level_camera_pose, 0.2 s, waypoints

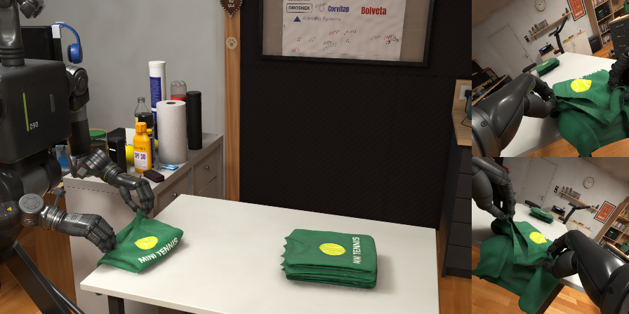R -351 693 1298, 55 83 12, 82 -50 -28, 11, tips 15 34 124, 21 59 126, 4 61 125, -13 59 122, -28 61 110. L -278 657 1424, 36 86 -35, -82 47 32, 0, tips 18 -48 121, 22 -59 126, 5 -54 124, -13 -51 122, -27 -53 110. Base. Camera 1531, 0 32 95, 100 0 0
R412673575555583512582450472011t500500500i500500500m500500500r500500500l500500500 L431664606536586465418547532000t500500500i500500500m500500500r500500500l500500500 B500500500

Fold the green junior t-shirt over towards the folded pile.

R412673575555583512582450472003t500502500i500494500m500495500r500494499l500494500 L430664606t502482491i498518493m500506497
